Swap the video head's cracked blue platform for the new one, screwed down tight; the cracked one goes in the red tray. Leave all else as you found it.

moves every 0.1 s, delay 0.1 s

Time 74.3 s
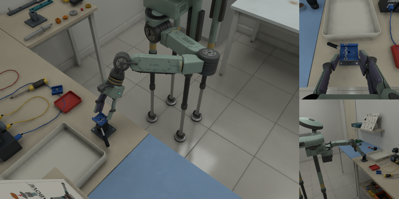C550 R449724422463582456424500564055e560685459

R500500500500500500494
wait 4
R500495500
R498490501
R489483509
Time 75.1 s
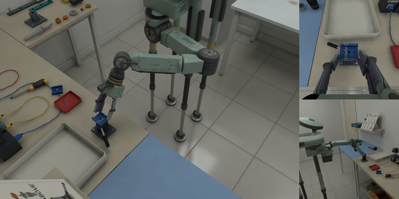C550 R448722422463582456424500564055e560684459

R479480518
R469487526
R464496531
R462501532
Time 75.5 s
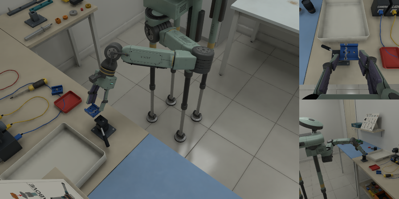C550 R437717432464582456423500564055e549677454

R461502533
R462506532
R463511532
R462515532
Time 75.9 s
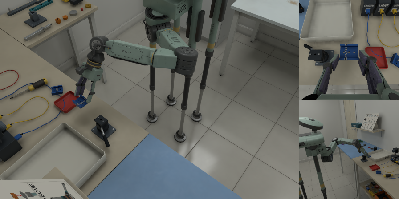C550 R420720445464582456423501564055e530673448

R463517531
R464518531
R465519530500500501500
R471516525
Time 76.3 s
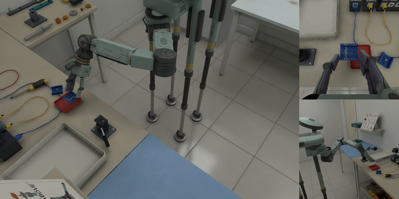C550 R405727458463582456423500564055e509674445

R479512519
R489506510
hold
hold
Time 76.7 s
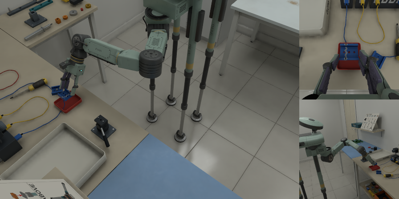C550 R399731463463582456423500564055e500675446

hold
hold
R499518501
R498535502500499500500
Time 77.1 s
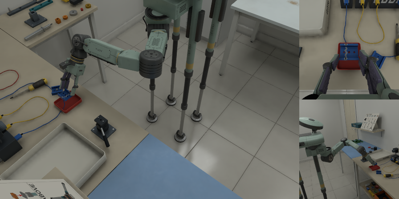C550 R399733463463582456423500564055e500676445

R499537502
R500524501500500500510
R501511501500500500505
hold
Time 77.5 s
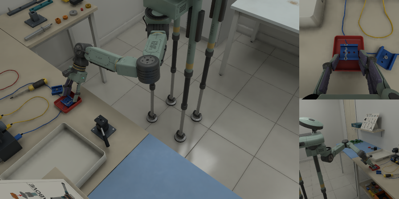C550 R399744464464582456423500563060e498682445

R500501500
hold
hold
R500491500
R499481501500501499500
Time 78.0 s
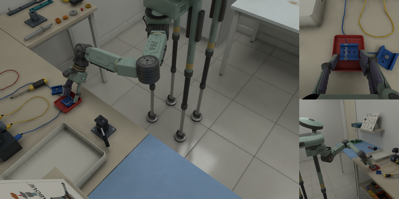C550 R399742464464582456423500564060e498681445

R493473504502504495500
R486471508505509489500
R478476515508515483500
R471483520511520479512
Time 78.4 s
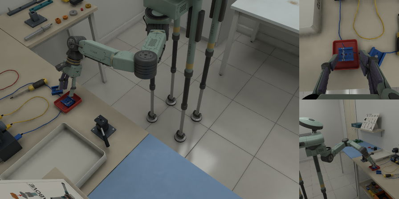C550 R393732467471589465432506573060e492675447

R467490524514523478500
R467495524515525479500
R470501521515524482500
R474507518514520485500
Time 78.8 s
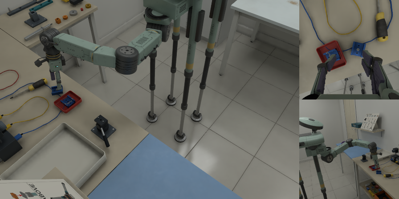C550 R380730477493599492463505593072e470676454

R485516511508512492500
R494521504
R499515499
R500505499500500500500
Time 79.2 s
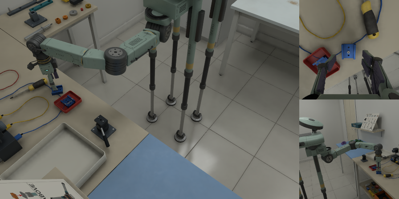C550 R376737480500600500473500596072e463681457

R500501500500500500500
R500500500
hold
hold
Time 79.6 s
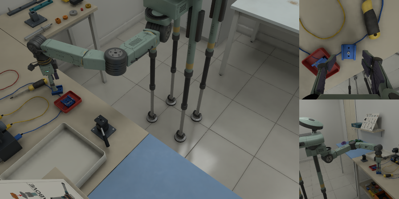C550 R376737479500600500473500596072e463681457

hold
R500514499500501500500
R500527499
R500528499
R500518499
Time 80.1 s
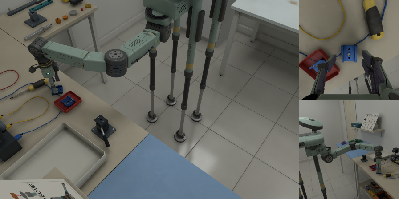C550 R376744479500600500474500597072e463685456

R500509500
hold
hold
R500499500500500500470
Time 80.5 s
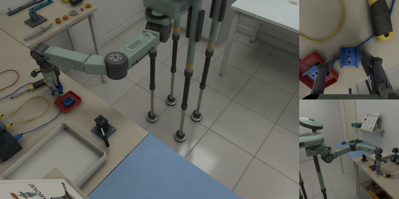C550 R376747479500600500474500597072e463687456

hold
R500500500
hold
hold
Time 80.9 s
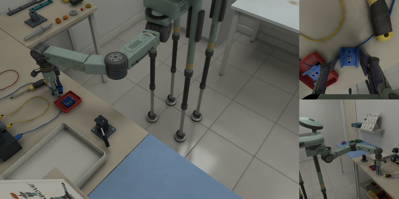C550 R376747479500600500474500597056e463687456

hold
hold
hold
R500500500500500500492
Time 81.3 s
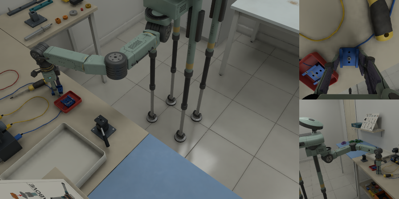C550 R376747479500600500474500597050e463687456

hold
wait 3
R502487499
R505474495500502500500
R515468486500507500500
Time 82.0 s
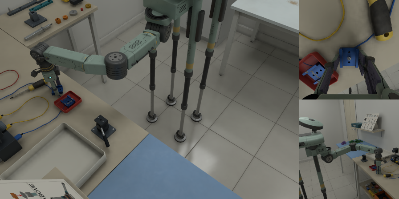C550 R377742478500600500475500597050e464684456

R526471476500512500500
R532474470500515500500
R534477469500515500500e534493486
R535477468500515499500e536496487
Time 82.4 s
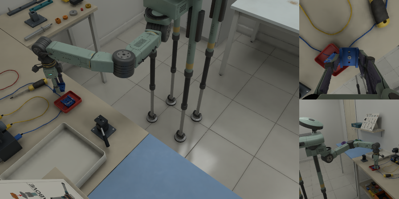C550 R387732469499600500492500600050e478679450

R535477468500515499500
R534478469500515499500
R534478469500515499500
R535482468500515500500e535487496
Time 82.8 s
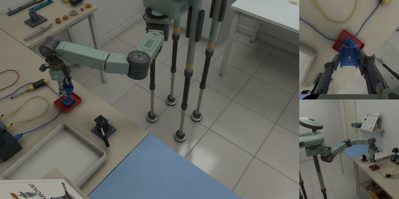C550 R402722455500600500514500599050e492677446

R536487467500515500500e537484498
R537491465500515500500e537489499
R538495465500514499500e535500498
R538499465500513499500
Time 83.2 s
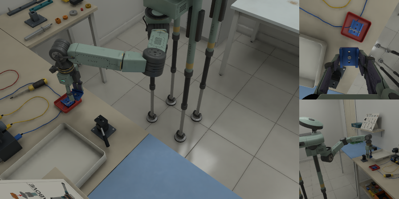C550 R417717441499600500535500594050e508673445

R537500466500514500500
R538501465500514500500e533493504
R538501466500514500500e531490506
R536502467499513500500
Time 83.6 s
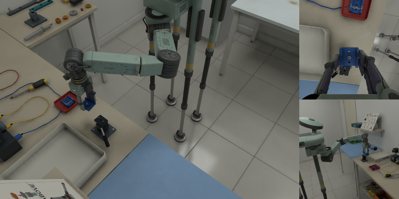C550 R434717427500600500553500585050e522672447

R532505471499512500500
R520510481500507499500
R508512493
R500509500
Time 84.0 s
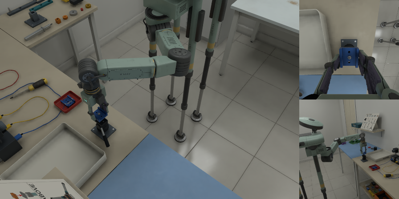C550 R445720417500600500564500577050e528675447

hold
R500500500
hold
hold
hold
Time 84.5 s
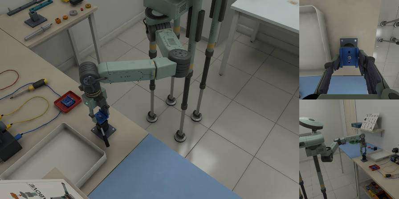C550 R445722417500600500564500577050e529675447

R500503500
R499506500
R499507500
R500505500
R500505500
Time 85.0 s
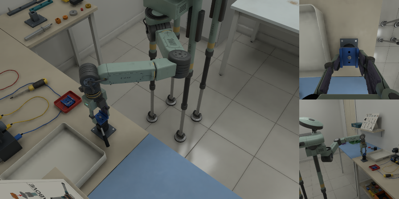C550 R444724417500600500564500577050e529677447

R500505500
R500504500
R500503500
hold
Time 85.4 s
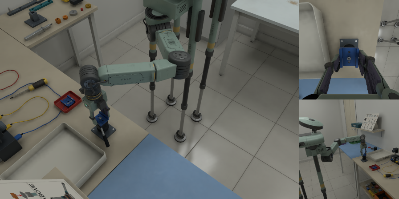C550 R444726417500600500564500577050e529677447

hold
hold
R500500500
hold
hold
hold
R500500500500500500516
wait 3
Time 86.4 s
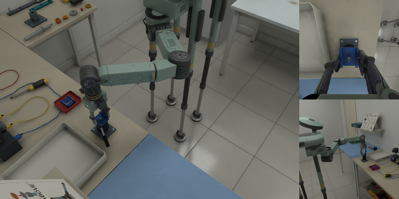C550 R444726417500600500564500577050e529677447

hold
hold
hold
hold
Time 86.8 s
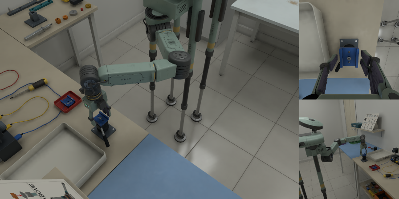C550 R444726417500600500564500577066e529677447

R500497500
R500490500
R495482504497503502500
R483477512490509506500
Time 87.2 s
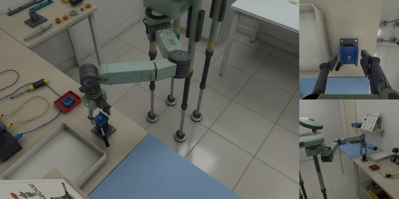C550 R443721418498600497566504575066e529675447

R470477521483515509500
R461483528479519512500
R456489531477522514496
R455492532477522514500
